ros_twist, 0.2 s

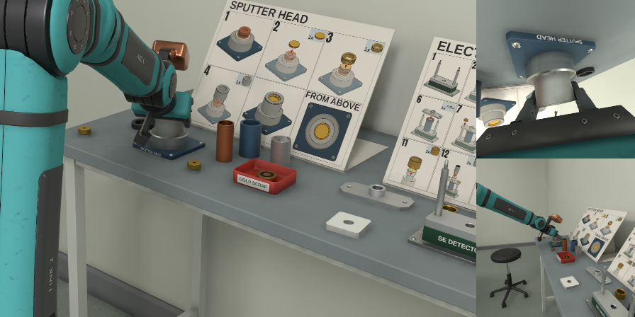R 706 481 54, 64 49 -60, -60 80 0, 57. Camera -288 -718 600, 66 66 -37, 72 -69 5

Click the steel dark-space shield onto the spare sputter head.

twist: {linear: {x: 0.001, y: -0.004, z: 0.002}, angular: {x: -0.04, y: 0.01, z: -0.03}}
gripper: {position: 0.076}
